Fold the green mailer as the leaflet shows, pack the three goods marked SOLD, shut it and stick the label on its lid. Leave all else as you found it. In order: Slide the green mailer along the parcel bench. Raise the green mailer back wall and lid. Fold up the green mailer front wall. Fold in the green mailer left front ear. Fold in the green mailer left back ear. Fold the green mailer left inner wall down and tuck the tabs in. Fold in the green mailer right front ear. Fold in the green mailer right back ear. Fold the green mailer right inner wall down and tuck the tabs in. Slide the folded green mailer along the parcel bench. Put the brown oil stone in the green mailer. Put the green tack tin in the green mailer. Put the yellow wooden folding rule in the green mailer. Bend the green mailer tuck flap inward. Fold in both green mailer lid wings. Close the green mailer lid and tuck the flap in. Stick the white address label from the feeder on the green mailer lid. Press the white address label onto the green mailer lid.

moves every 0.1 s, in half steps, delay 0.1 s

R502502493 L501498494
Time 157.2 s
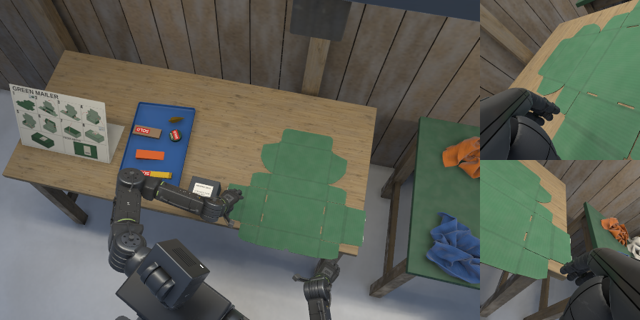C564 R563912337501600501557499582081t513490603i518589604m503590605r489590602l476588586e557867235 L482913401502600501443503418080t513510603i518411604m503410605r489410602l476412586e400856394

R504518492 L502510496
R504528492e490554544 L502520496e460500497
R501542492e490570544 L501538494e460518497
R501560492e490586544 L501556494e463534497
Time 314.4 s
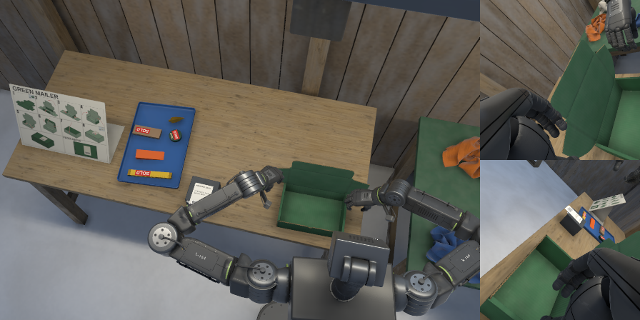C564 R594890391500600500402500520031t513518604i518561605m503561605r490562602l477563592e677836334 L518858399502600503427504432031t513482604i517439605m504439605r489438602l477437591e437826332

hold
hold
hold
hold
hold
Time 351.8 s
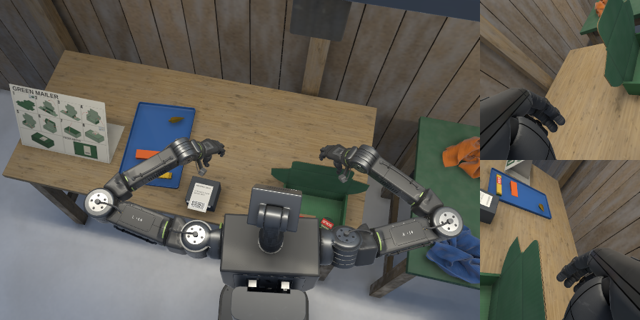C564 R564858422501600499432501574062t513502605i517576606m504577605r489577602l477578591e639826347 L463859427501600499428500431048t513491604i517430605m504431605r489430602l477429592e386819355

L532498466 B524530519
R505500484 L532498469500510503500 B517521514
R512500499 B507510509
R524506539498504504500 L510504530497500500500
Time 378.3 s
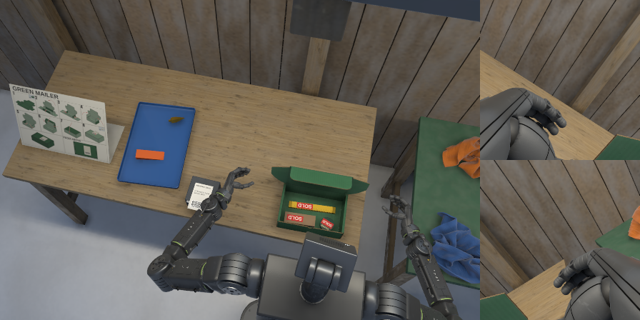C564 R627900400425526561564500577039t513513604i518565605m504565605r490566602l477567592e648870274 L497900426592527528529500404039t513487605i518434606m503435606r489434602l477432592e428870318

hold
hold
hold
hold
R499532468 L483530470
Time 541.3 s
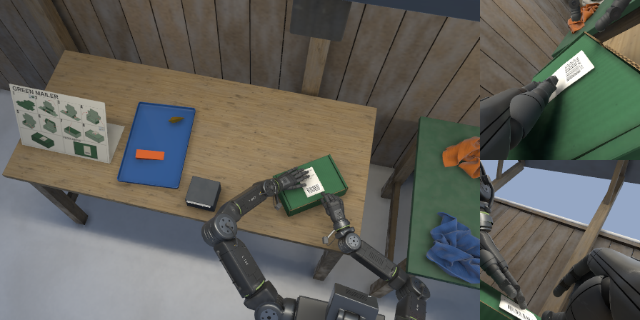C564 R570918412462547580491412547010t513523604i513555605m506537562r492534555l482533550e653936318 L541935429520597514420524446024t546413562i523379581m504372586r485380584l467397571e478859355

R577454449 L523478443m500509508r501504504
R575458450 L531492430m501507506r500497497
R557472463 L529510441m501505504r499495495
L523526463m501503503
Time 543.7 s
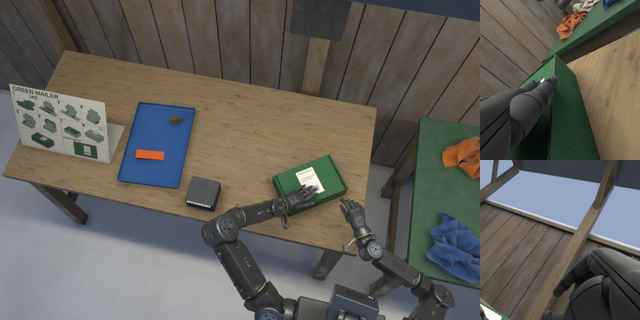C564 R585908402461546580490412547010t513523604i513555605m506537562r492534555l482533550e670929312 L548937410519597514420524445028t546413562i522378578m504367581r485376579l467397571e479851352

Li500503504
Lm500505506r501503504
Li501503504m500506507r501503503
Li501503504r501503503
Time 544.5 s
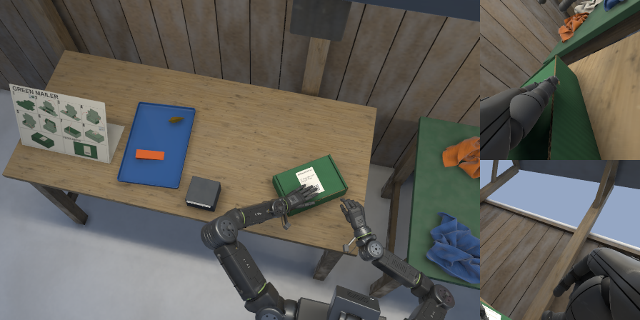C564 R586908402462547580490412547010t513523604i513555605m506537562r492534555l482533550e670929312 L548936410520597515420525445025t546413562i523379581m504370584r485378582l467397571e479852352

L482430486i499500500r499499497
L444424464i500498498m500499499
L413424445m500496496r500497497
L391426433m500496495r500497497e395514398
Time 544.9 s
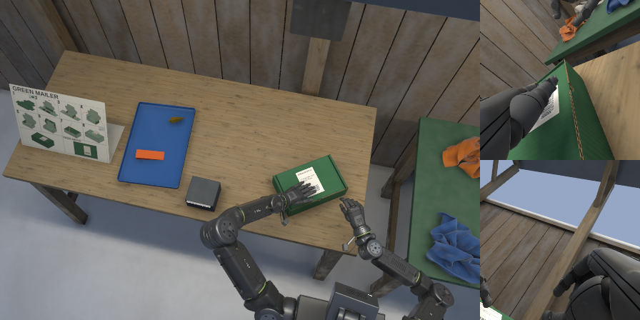C564 R585908403462547580490412547010t513523604i513555605m506537562r492534555l482533550e670929312 L544927410518598512419521445022t546413562i522381583m504376591r485381585l467397571e478843345

L385428431i500499498m500497497e396526393
L383430432r500498497e402538391
L404444444r500498497e424542414
L443466463i500499499e451542457
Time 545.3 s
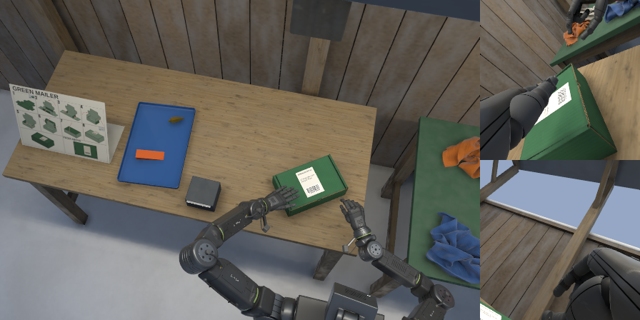C564 R586908402462546580491412547010t513523604i513555605m506537562r492534555l482533550e670929311 L525915400518598513420522445025t546413562i522380582m504371586r485378582l467397571e463840324

L476486481i500498498r500499498
Li500499498
Li500498498r500499498
Li500500499
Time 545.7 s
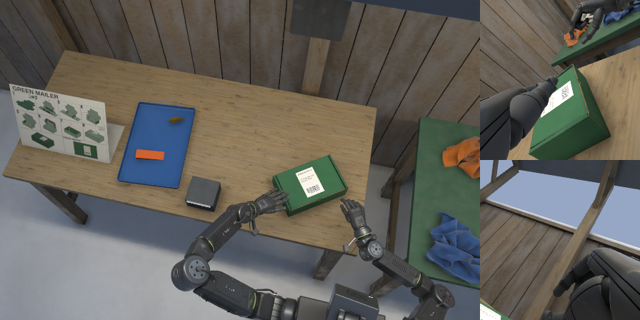C564 R586908402461546580490412547010t513523604i513555605m506537562r492534555l482533550e670929312 L517911396517598512419521445025t546413562i522379582m504371586r486380584l467397571e459841316

hold
Li500501501
hold
hold
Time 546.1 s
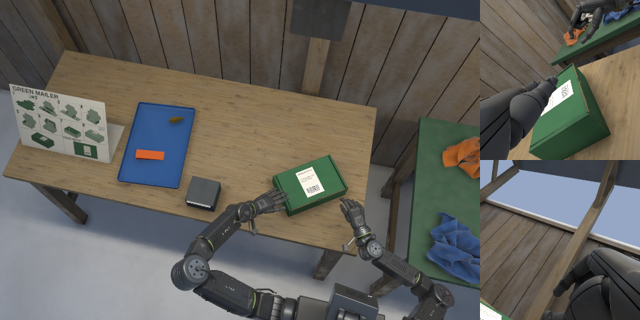C564 R585908403462547580490412547010t513523604i513555605m506537562r492534555l482533550e670929312 L517911396517598512419521445025t546413562i522379581m504371586r486380585l467397571e459841316

hold
hold
hold
hold
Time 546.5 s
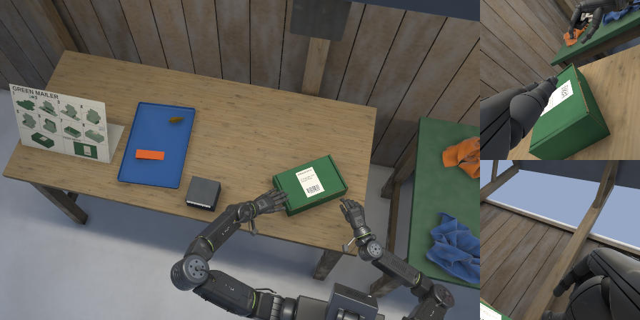C564 R585908402462547580491412547010t513523604i513555605m506537562r492534555l482533550e670929311 L517911396517598512419521445025t546413562i522380581m504371586r486380585l467397571e459841315

hold
hold
hold
hold
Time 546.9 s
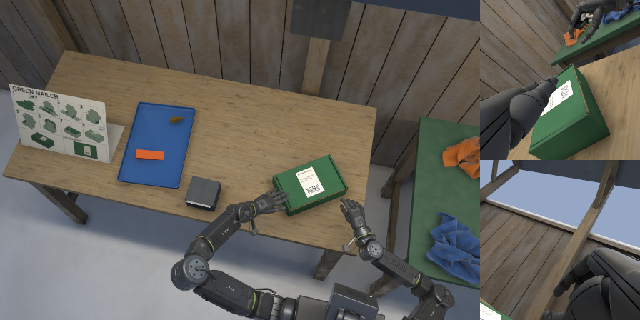C564 R586908402462547580491412547010t513523604i513555605m506537562r492534555l482533550e670929311 L517911396517598512419521445025t546413562i522380581m504371586r486380585l467397571e459841316

hold
hold
hold
hold
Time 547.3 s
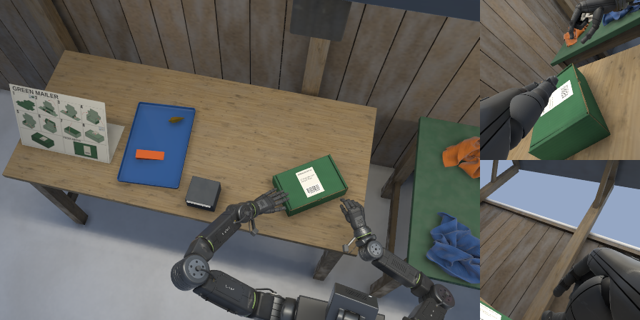C564 R586908402462547580491412547010t513523604i513555605m506537562r492534555l482533550e670929311 L517911396517598512419521445025t546413562i522380581m504371586r486380585l467397571e459841316

done
